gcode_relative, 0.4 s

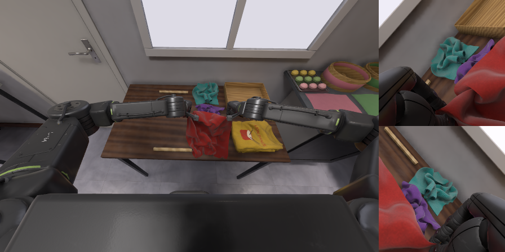R 505 -196 949, 6 1 -100, 98 17 7, 0, tips 10 29 105, 17 39 105, 2 39 106, -10 38 102, -23 40 92. L 508 8 950, 6 -1 -100, -96 29 -6, 0, tips 12 -33 105, 15 -44 106, 4 -38 105, -10 -38 102, -23 -40 92. Base. Head 0 58. Camera 123 -1 1457, 53 0 -85, 0 -100 0

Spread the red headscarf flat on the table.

T1 G91 G1 X2.5 Y3.7 Z60.8 A0.1 B-1.8 C-0.3 S0.0
T2 G91 G1 X0.2 Y26.7 Z61.1 A-0.8 B-2.1 C3.0 S0.0
